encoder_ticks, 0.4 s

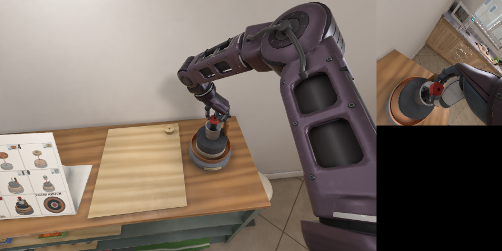R joints 112 11 -143 77 110 -80 150, 542 -156 222, 2 9 -100, -18 -98 -9, 29, tips 13 18 104, 21 58 105, 6 60 105, -9 36 47, -18 35 43. Torso joints 805. Base. Camera 131 -11 664, 66 -8 -75, -13 -99 0
3320,2175,426,2923,3302,1132,3756,29,13,18,104,21,58,105,6,60,105,-9,36,47,-18,35,43,805,0,0,2048

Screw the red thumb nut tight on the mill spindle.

3321,2146,388,2879,3383,1126,3788,34,13,14,105,21,62,106,6,64,105,-9,36,47,-18,36,43,805,0,0,2048
